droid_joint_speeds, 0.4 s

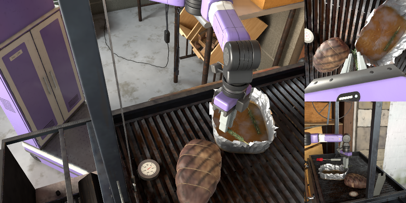R joints -7 89 88 67 -88 -91 -40, 897 -263 138, 0 0 -100, 34 94 0, 15. Torso joints 460. Camera 981 -871 827, -35 62 -70, 89 45 -4

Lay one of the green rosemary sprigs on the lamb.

[0.16, 0.03, 0.01, -0.08, -0.02, 0.00, 1.01, 0.88, -0.008]
